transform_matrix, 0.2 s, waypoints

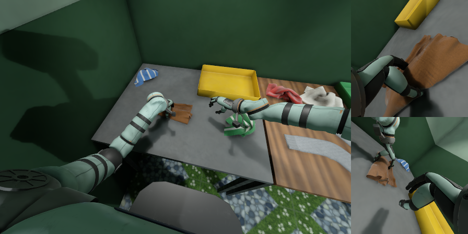R 559 -57 882, 22 31 -93, 53 76 38, 31, tips 13 18 104, 18 61 105, 3 61 105. L 552 179 795, 0 0 -100, -100 7 0, 62, tips 13 -3 104, 18 -77 105, 3 -77 105. Base. Head 14 49. Camera 121 19 1381, 56 16 -81, 25 -97 -3
right matrix: -0.817 0.534 0.216 0.559 0.576 0.758 0.307 -0.057 0.000 0.375 -0.927 0.882; gripper: 0.031; thumb: 0.013 0.018 0.104; index: 0.018 0.061 0.105; middle: 0.003 0.061 0.105
left matrix: -0.071 -0.997 -0.005 0.552 -0.997 0.071 -0.003 0.179 0.003 0.004 -1.000 0.795; gripper: 0.062; thumb: 0.013 -0.003 0.104; index: 0.018 -0.077 0.105; middle: 0.003 -0.077 0.105
base: 0.000 0.000 0.000
head: 0.250 0.848

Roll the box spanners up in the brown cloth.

left matrix: -0.071 -0.997 -0.001 0.553 -0.997 0.071 -0.003 0.179 0.003 0.001 -1.000 0.794; gripper: 0.046; thumb: 0.013 -0.012 0.104; index: 0.018 -0.072 0.106; middle: 0.003 -0.075 0.105
head: 0.248 0.848
